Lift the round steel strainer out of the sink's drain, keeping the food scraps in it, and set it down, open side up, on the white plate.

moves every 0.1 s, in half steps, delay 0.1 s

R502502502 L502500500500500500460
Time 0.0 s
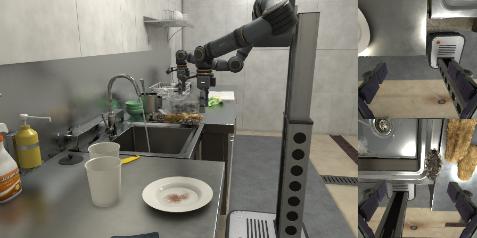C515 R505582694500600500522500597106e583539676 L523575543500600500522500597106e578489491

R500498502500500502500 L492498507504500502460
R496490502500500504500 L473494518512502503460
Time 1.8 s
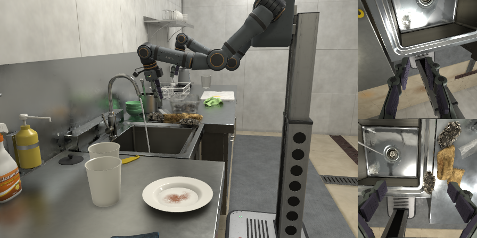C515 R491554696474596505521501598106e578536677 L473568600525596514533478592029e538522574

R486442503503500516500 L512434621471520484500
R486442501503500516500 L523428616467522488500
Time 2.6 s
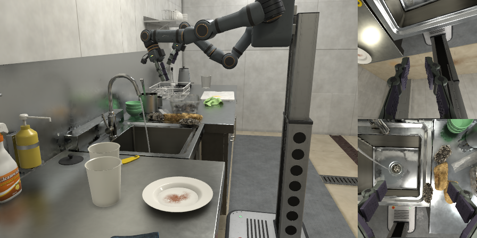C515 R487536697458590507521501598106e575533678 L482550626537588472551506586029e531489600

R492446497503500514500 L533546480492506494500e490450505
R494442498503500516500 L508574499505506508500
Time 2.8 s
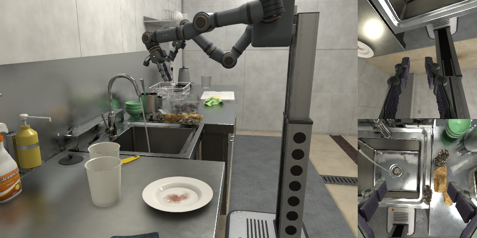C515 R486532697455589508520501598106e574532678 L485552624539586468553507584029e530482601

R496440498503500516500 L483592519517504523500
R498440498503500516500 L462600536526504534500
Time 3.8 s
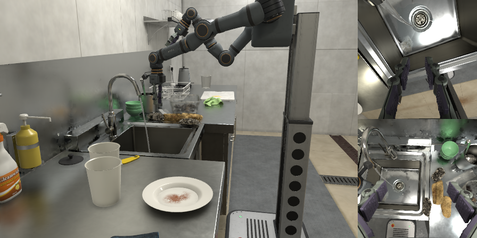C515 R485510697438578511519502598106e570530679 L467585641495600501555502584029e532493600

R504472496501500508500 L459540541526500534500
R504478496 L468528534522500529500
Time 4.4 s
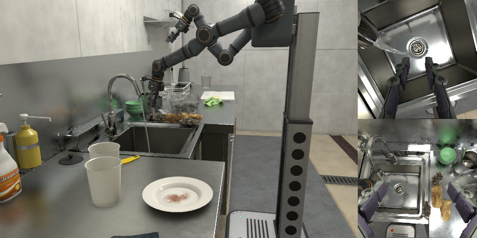C515 R485505696435575511519502598106e569529679 L460592649477596515555500584029e534500600

hold
L504500496500500502500
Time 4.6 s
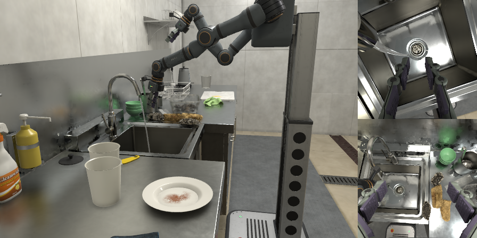C515 R485505696435575511519502598106e569529679 L460592649476596516555500584029e535501600

hold
hold
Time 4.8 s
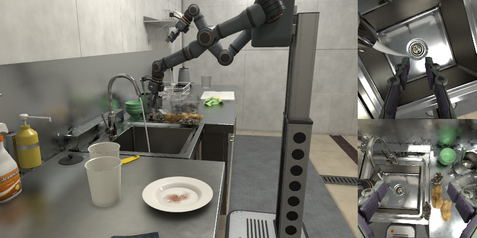C515 R485505696434575511519502598106e569529679 L460592649476596516555500584029e534500600

hold
hold
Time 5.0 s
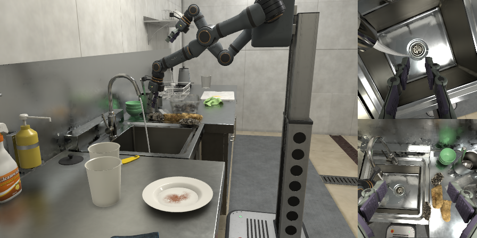C515 R485505696434575511519502598106e569529679 L460592649476596516555500584029e534499600

hold
hold
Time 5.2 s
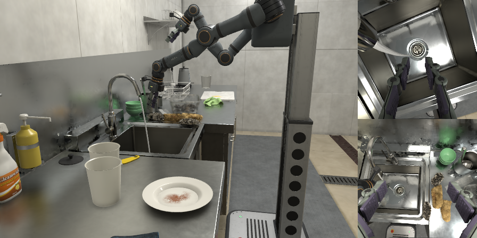C515 R485505696434575511519502598106e569529679 L460592649476596516555500584029e534499600

hold
R504500496
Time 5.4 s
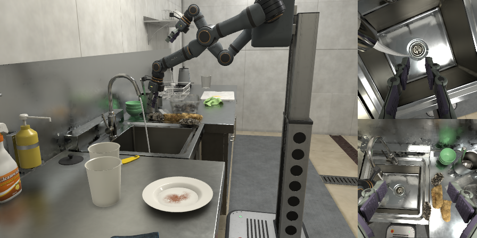C515 R485505696434575511519502598106e569529679 L460592649476596516555500584029e534499600

hold
hold
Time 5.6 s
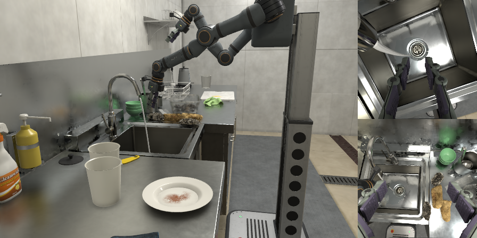C515 R485505696434575511519502598106e569529679 L460592649476596516555500584029e534499600

hold
hold
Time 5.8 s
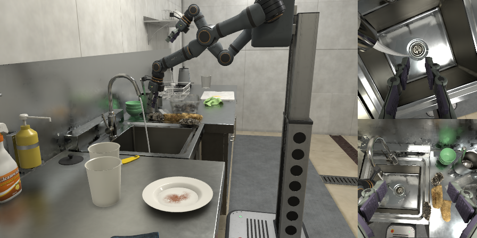C515 R485505696434575511519502598106e569529679 L460592649476596516555500584029e534499600

R504502498
R504506498 L506502496e496498500
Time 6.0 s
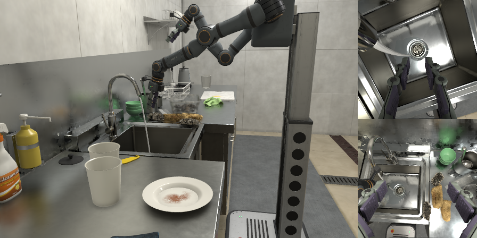C515 R486505696434575511519502598106e569529679 L460592649476596516555500584029e534499600

R502512498e498508502 L506510496e496504500
R502520498e496516502 L506518496e498514500
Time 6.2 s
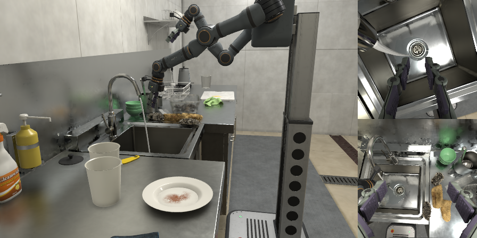C515 R486506696434575511519502598106e570530679 L460592649476596516555500584029e534499600

R502530498e496526502 L504528498e500530500
R502538498e496534502 L504538498e500540498
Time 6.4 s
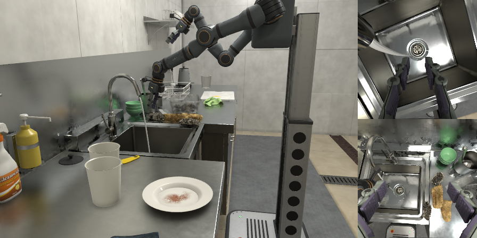C515 R486508696434575511519502598106e569532679 L460594649476596516555500584029e534500600

R502548498e496544502 L504546498e500550498
R502556498e498550502 L504556496e504566498
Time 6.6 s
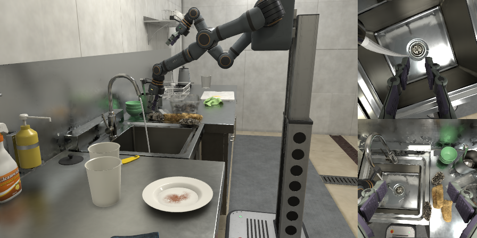C515 R486511696434575511519502598106e569535679 L460598649476596516555500584029e534504600

R502564498e502556500 L504562496e514590495
R502568498e504558500 L504566496e518598495
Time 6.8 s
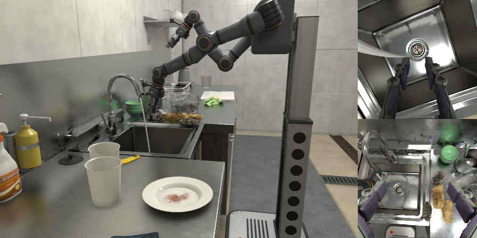C515 R486516696434575511519502598106e570540679 L460602649476596516555500584029e534510600

R502566498e502558500 L504564496e512588497
R504564498e500558500 L504562498e506574498
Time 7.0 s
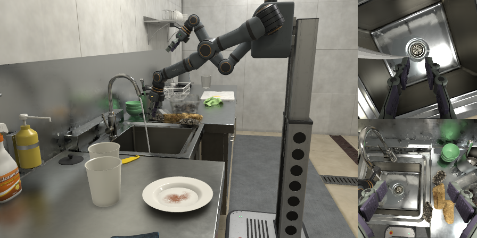C515 R485521696434575511519502598106e570545679 L460608649476596516555500584029e536518599

R504562498e498558502 L502562498e502566498
R502562498e496558502 L502562498e500562498
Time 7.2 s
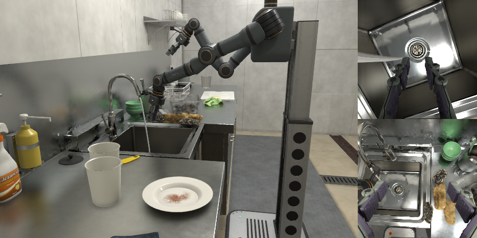C515 R486526696434575511519502598106e570550679 L460613649476596516555500584029e536523599

R502564498e498558502 L504564498e502566498
R502564498e498558502 L504562498e500564498
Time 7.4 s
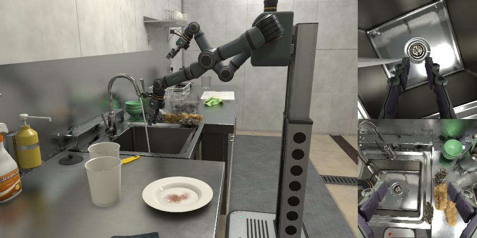C515 R486531696434575511519502598106e570555679 L460618649475596516555500584029e536528599

R502564498e498558502 L504562498e500564498
R502562498e498558502 L504562498e500560500
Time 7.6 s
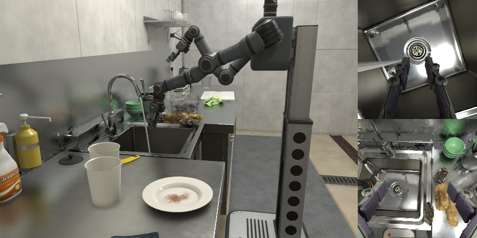C515 R486536696434575511519502598106e570560679 L460623649475596516555500584029e536534599

R502562498e498558502 L504562498e500562498
R502564498e498558502 L504562498e500562498
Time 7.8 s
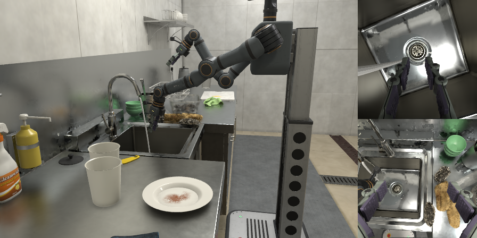C515 R486541696434575511519502598106e570565679 L460628649475596516555500584029e536539599

R502564498e498560500 L502562498e500564498
R502562498e496558502 L502560496e498558500
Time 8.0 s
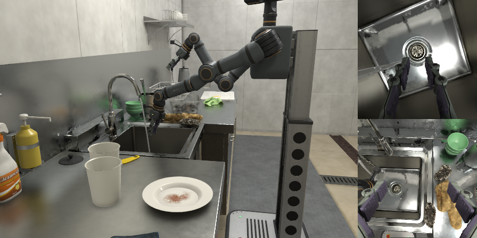C515 R486546696434575511519502598106e570570679 L460633649475596516555500584029e536544599

R502562498e496558502 L502560496e498558498
R502562498e498558502 L502562496e498558498
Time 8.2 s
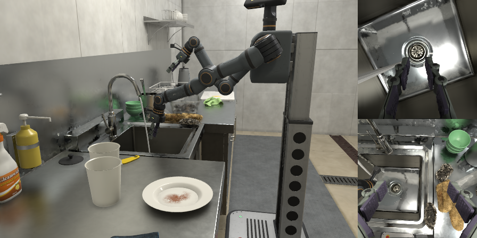C515 R486551696434575511519502598106e570575679 L460638649475596516555500584029e536548599

R502564498e498558502 L504562498e500562498
R502564500e498560502 L504562498e500562500
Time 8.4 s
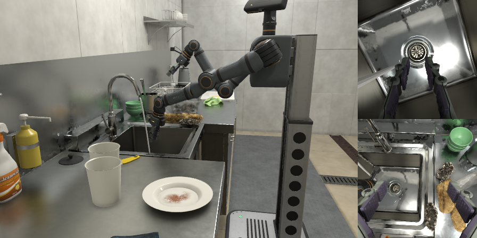C515 R486556696434575511519502598106e570580679 L460643649475596516555500584029e536553599

R502562500e498558502 L504562498e500562500
R502562500e498558502 L504562498e500560500
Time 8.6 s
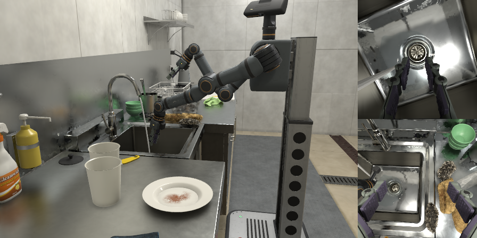C515 R486561696434575511519502598106e570585679 L460648649475596516555500584029e536558599

R502564498e498560500 L504564498e500564498
R502564498e498558500 L502562498e500562498
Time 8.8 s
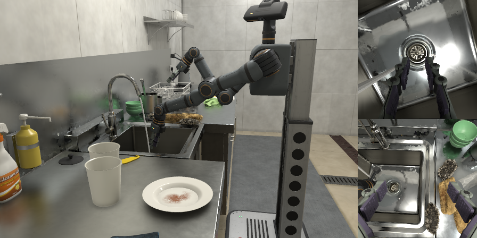C515 R486566696434575511519502598106e570590679 L460653649475596516555500584029e536563599

R502564498e498560500 L502562498e500564498
R502562498e498558500 L502562498e500562498
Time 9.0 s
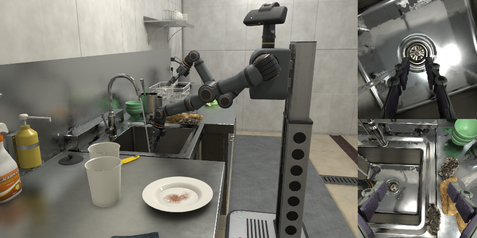C515 R486571696434575511519502598106e570595679 L460658649475596516555500584029e536568599

R502562498e498558502 L502560498e498558500
R502562498e498558502 L504562498e498558500
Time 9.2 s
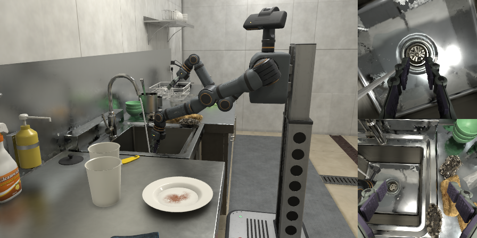C515 R486576696434575511519502598106e570600679 L460663649475596516555500584029e536573599

R502564498e498560502 L504562498e500562498
R502564498e498558502 L504562498e500562498
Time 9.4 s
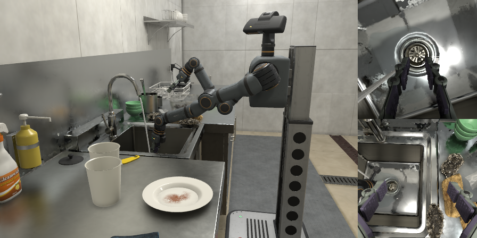C515 R486581696434575511519502598106e570605679 L460668649475596516555500584029e536578599

R502562498e498558502 L502560498e498558500
R502556498e494556502 L502556498e492542501
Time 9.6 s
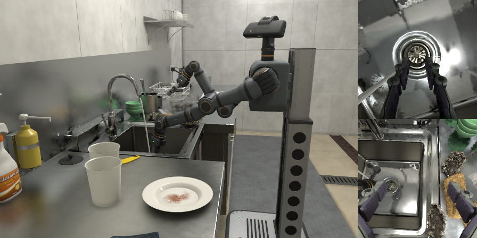C515 R486586696434575511519502598106e570610679 L460673649476596516555500584029e536583599

R502550498e490552503 L502550498e482520503
R502542500e492542503 L502540498e484514503
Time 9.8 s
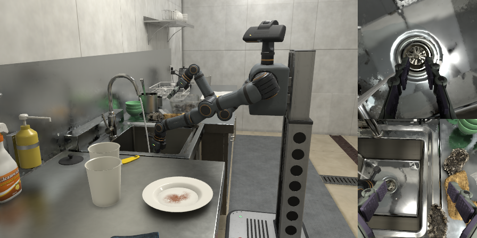C515 R486590696434575511519502598106e570614679 L460677649475596516555500584029e535586600

R502532500e494532502 L504530496e490514501
R502522500e496518502 L504520498e498518500
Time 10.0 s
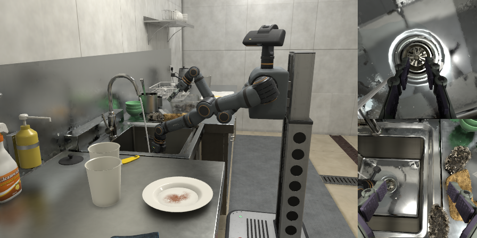C515 R486593696434575511519502598106e569617679 L460680649475596516555500584029e534586600

Le500514498
hold
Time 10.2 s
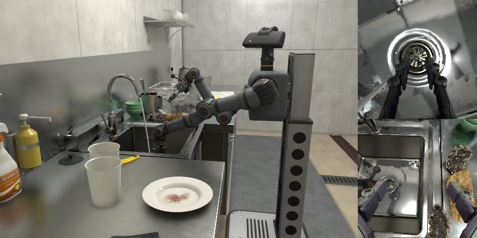C515 R486595696434575511519502598106e569619679 L460681649476596516555500584029e534587600

hold
hold
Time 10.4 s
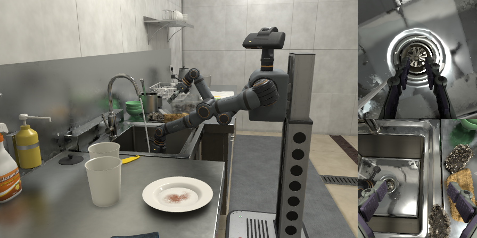C515 R486595696434575511519502598106e569619679 L460681649476596516555500584029e534588600

L504502496
R502512498e498508500 L504512496e500512498
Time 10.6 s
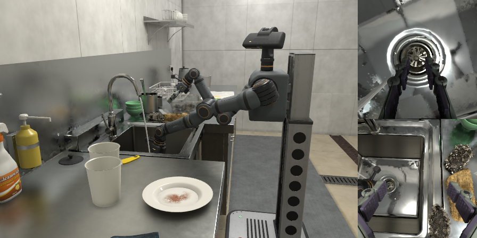C515 R486595696434575511519502598106e569619679 L460681649476596516555500584029e534588600

R502528498e498524500 L502528496e500530498
R502548498e500544500 L502548498e504556498
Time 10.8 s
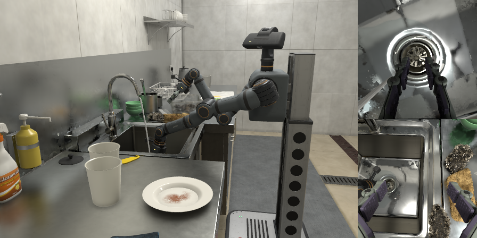C515 R486596696434575511519502598106e569620679 L460682649476596516555500584029e534589600

R502562498e500556500 L502562498e508580497
R502568498e502562500 L502566500e512592497
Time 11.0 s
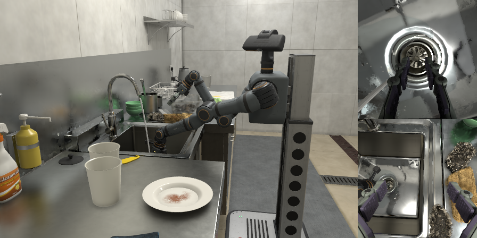C515 R486601696434575511519502598106e569624679 L460687648476596516555500584029e534594600

R502564498e500560500 L502562498e504572498
R502552498e494550502 L502550498e492538501
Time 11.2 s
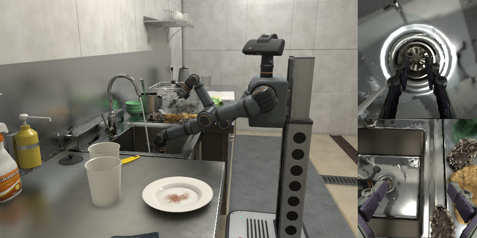C515 R486606696434575511519502598106e570630679 L460692649476596516555500584029e535602600

L502530498e492510499
hold
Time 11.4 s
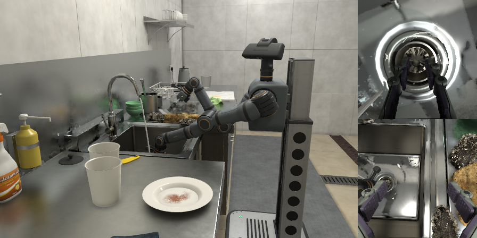C515 R486610696434575511519502598106e569633679 L460696649476596516555500584029e534603600

hold
hold
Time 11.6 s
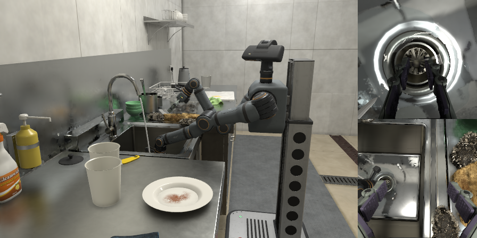C515 R486610696434575511519502598106e569634679 L460696649475596516555500584029e534603600

hold
hold
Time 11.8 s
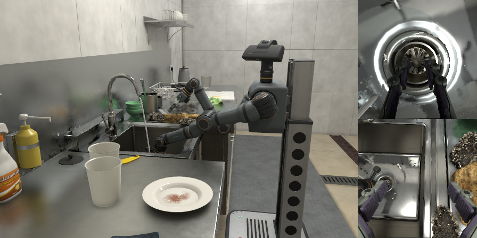C515 R486610696434575511519502598106e569634679 L460696649475596516555500584029e534603600

hold
hold
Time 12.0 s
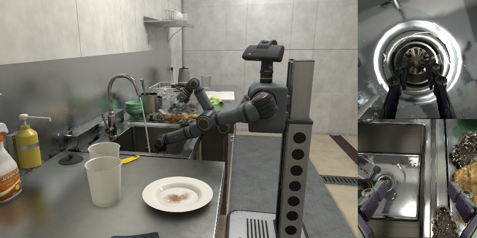C515 R486610696434575511519502598106e569634679 L460696649476596516555500584029e534603600

hold
hold
